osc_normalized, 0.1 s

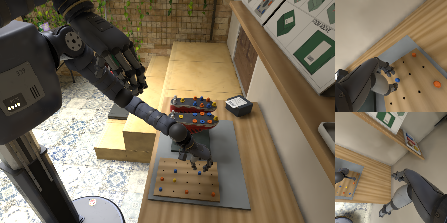R 438 55 613, 0 0 -100, 100 0 0, 96, tips 15 -12 123, 21 106 124, 4 106 125, -13 107 122, -28 104 102. L 579 330 63, 0 0 -100, -91 -41 1, 26, tips 15 -26 125, 23 -67 126, 6 -67 125, -10 -40 66, -21 -39 59. Base. Camera 718 -269 843, -35 71 -61, 89 45 0

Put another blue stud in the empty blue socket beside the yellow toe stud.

[0.000, 0.000, 0.000, 0.000, 0.000, 0.000, -1.00, 0.000, 0.000, 0.000, 0.000, 0.000, 0.000, 0.000, 0.000, 0.000, 0.000, 0.000, 0.000, 0.000, 0.000, 0.000, 0.008, 0.005, -0.022, 0.013, -0.004, 0.000, 0.46, 0.000, 0.000, 0.000, 0.000, 0.000, 0.000, 0.000, 0.000, 0.000, 0.000, 0.000, 0.000, 0.000, 0.000, 0.000, 0.000, 0.000, 0.000]
